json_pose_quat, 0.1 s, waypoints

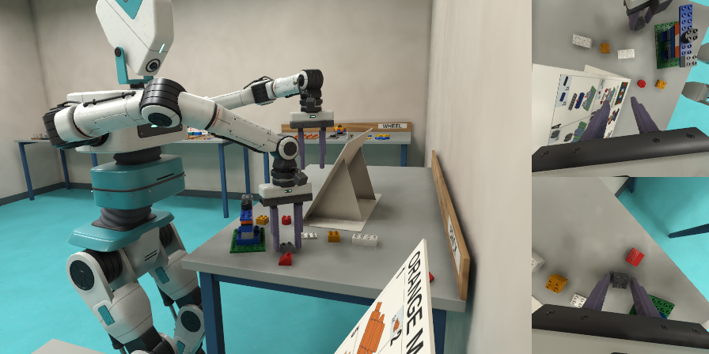R 550 -47 23, 0 1 -100, -79 -62 0, 48. L 550 200 187, 0 0 -100, -91 -41 0, 48. Base. Camera 864 -882 411, -39 89 -22, 92 39 -5
{"right": {"position": [0.550, -0.047, 0.023], "rotation": [0.002, -0.899, 0.437, 0.001], "gripper": 0.048}, "left": {"position": [0.550, 0.200, 0.187], "rotation": [0.001, -0.839, 0.544, 0.001], "gripper": 0.048}, "base": [0.000, 0.000, 0.000]}

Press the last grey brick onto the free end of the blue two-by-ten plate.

{"right": {"position": [0.550, -0.047, 0.020], "rotation": [0.000, -0.901, 0.433, -0.002]}, "left": {"rotation": [0.000, -0.839, 0.544, -0.001]}}
